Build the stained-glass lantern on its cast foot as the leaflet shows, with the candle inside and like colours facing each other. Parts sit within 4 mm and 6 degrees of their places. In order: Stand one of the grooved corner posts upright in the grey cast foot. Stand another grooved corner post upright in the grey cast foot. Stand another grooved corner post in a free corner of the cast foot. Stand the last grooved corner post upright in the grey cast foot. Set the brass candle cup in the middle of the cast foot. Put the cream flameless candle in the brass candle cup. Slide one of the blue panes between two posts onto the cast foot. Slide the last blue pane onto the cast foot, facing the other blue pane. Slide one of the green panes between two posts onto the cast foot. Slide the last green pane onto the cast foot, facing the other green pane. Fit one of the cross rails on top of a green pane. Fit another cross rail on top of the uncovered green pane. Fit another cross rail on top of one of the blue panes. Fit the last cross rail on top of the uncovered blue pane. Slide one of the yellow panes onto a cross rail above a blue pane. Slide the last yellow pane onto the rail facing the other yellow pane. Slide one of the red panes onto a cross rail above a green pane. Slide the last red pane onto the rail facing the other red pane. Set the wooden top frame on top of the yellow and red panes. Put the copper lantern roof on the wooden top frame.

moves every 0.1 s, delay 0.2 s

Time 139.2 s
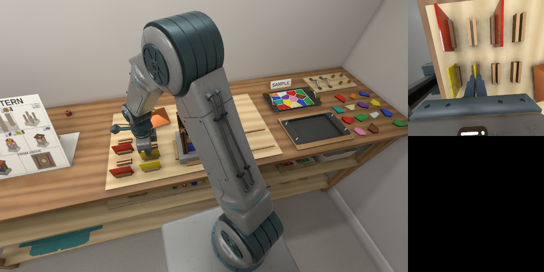C552 R444658352491600498477500597003e494534315

hold
R500484500
R500468500
R501452500
R503448500
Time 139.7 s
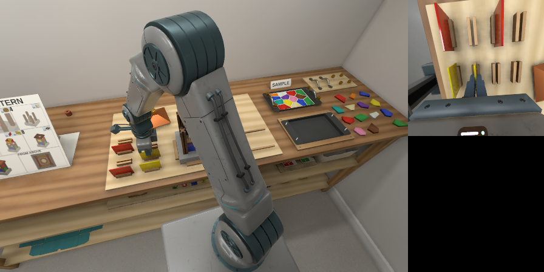C552 R444654352491600498477500597003e497532312

R508446501
R515447501
R524451501499500501500
R530455502
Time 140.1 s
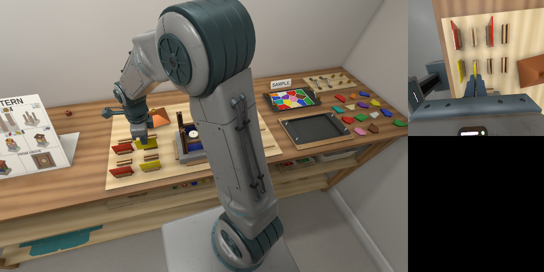C552 R446633352491600498477500597003e506525302

R537461503499500501500
R542466504500500501500
R547472503500500502500
R549475503
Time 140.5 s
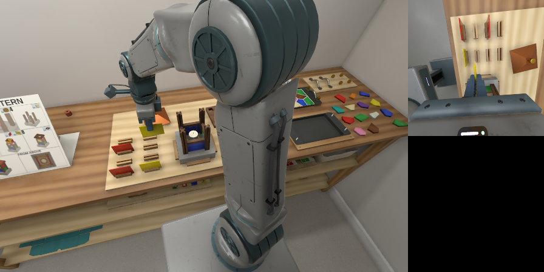C552 R459616353489599497477500597003e517521292

R550477504499500502500
R549480504
R547491504499500501500
R541504503500500501500
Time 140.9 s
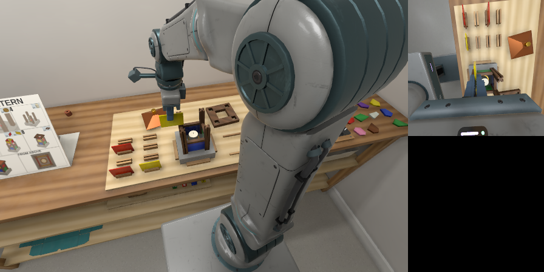C552 R478606355486599497477500597003e525519282

R527516502500500501500
R512521501
R502516500
hold
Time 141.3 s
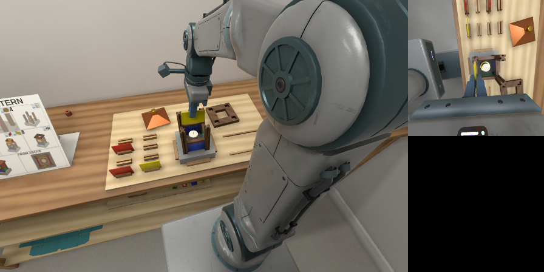C552 R492608356484599497477500597003e526519280

hold
hold
hold
R500501500
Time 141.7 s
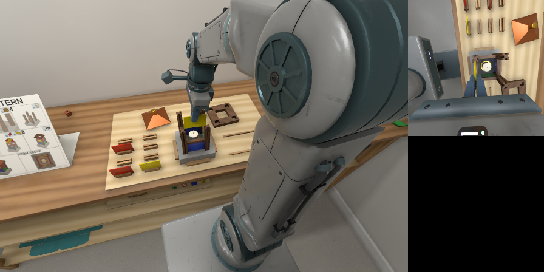C552 R492611356485599497477500597003e526519281

R500503500
R500505500
R500505501
R501503500
R502502500
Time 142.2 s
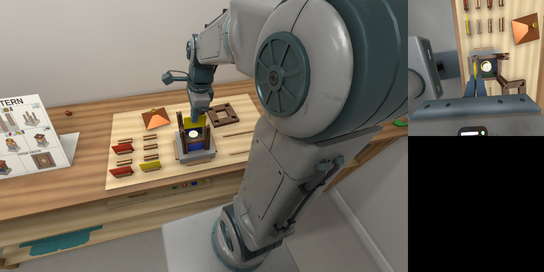C552 R492613356485599497477500597003e526519282

R500503500501500497500
R498506500501500494500
R498512500501500494500
R499520500
